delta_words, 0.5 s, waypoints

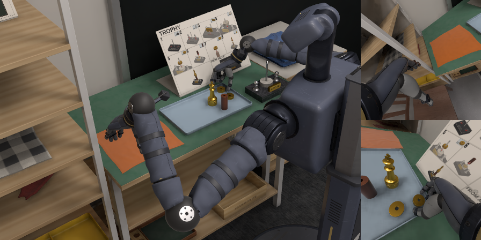R 111 1119 1760, -8 94 -33, -97 0 22, 29, tips 15 17 125, 15 77 125, 6 44 74, -10 40 66, -22 39 60. L -213 909 1139, 0 100 0, 71 0 -70, 96, tips 15 12 123, 21 -106 124, 4 -106 125, -13 -107 122, -28 -104 102. Base. Camera 1918, -4 59 81, 100 6 0

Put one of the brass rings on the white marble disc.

R right 0 close 23t500510499i501490499m500500500r500500500l500500500 L right 0 B500500500
